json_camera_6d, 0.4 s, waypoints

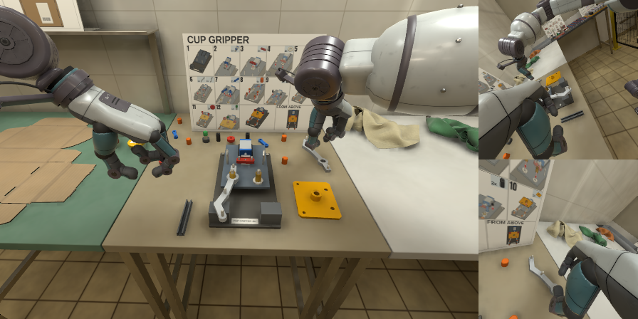R 226 -41 608, -3 78 62, 83 -33 45, 13, tips 24 34 133, 26 81 135, 8 55 93. L -177 31 424, 0 80 60, -99 9 -12, 12, tips 24 -36 133, 26 -81 135, 9 -55 93. Base. Camera 392, 0 -80 -60
{"right": {"position": [0.226, -0.041, 0.608], "rotation": [-0.557, -0.529, 0.640, 0.830, -0.329, 0.451], "gripper": 0.013, "thumb": [0.024, 0.034, 0.133], "index": [0.026, 0.081, 0.135], "middle": [0.008, 0.055, 0.093]}, "left": {"position": [-0.177, 0.031, 0.424], "rotation": [0.151, 0.589, -0.794, -0.989, 0.091, -0.121], "gripper": 0.012, "thumb": [0.024, -0.036, 0.133], "index": [0.026, -0.081, 0.135], "middle": [0.009, -0.055, 0.093]}, "base": [0.000, 0.000, 0.000]}

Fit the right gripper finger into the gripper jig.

{"right": {"position": [0.232, -0.031, 0.634], "rotation": [-0.227, -0.623, 0.748, 0.974, -0.133, 0.185], "gripper": 0.013, "thumb": [0.024, 0.034, 0.133], "index": [0.026, 0.082, 0.135], "middle": [0.008, 0.055, 0.093]}, "left": {"position": [-0.177, 0.031, 0.424], "rotation": [0.151, 0.589, -0.794, -0.989, 0.092, -0.120], "gripper": 0.012, "thumb": [0.024, -0.035, 0.133], "index": [0.026, -0.081, 0.135], "middle": [0.009, -0.055, 0.093]}, "base": [0.000, 0.000, 0.000]}
